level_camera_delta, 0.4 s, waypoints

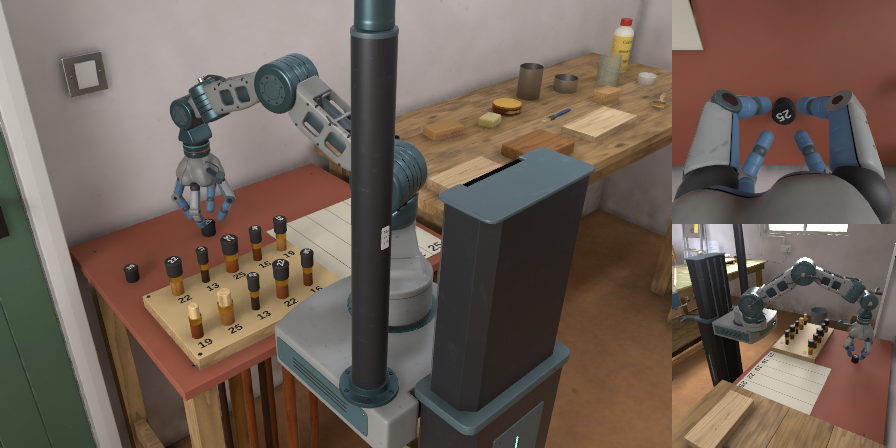R -323 771 1341, 0 100 0, -99 0 11, 51, tips 0 -35 157, 35 0 157, 0 35 157, -35 0 157. Base. Camera 827, -1 51 86, 100 2 0

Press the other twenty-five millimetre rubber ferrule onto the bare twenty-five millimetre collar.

R501519499500500501490t500504500i496500500m500495500r505500500 B500500500
